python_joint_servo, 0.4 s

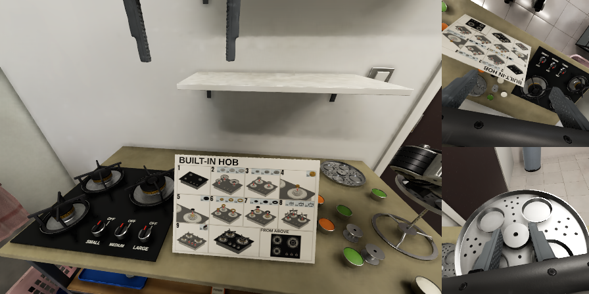R joints 44 87 -57 99 31 -94 -73, 355 -655 206, -3 -84 -55, -100 3 1, 39. L joints 147 -2 -118 53 151 -106 49, 403 -5 535, 0 0 -100, 0 100 0, 110. Torso joints 466. Base. Camera 129 -13 542, 84 -12 -53, -14 -99 0
right.servo_j([0.767, 1.516, -0.994, 1.726, 0.540, -1.645, -1.267])
right.gripper.move(0.039)
left.servo_j([2.574, -0.038, -2.067, 0.923, 2.643, -1.857, 0.855])
left.gripper.move(0.110)
torso.move(0.466)
base.move(0.000, 0.000, 0.000)

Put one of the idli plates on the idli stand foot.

right.servo_j([0.756, 1.508, -1.001, 1.722, 0.533, -1.638, -1.250])
right.gripper.move(0.000)
